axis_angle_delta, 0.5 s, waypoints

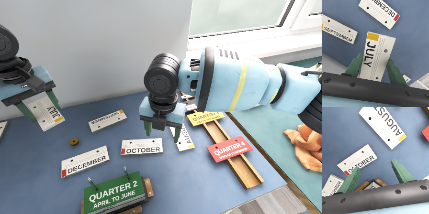R 500 -5 853, -1 1 -100, -28 -96 0, 75. L 538 336 914, 1 1 -100, -71 71 0, 56. Base. Head 0 44. Camera 219 0 1240, 72 0 -69, 0 -100 0

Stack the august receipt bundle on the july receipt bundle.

right position: 7.7 -6.3 -5.1; rotation: 0.01 -0.02 1.00 30.9
left position: -8.3 -9.2 0.6; rotation: 0.00 0.02 -1.00 51.5; gripper: 4.9
base: 0.0 0.0 0.0
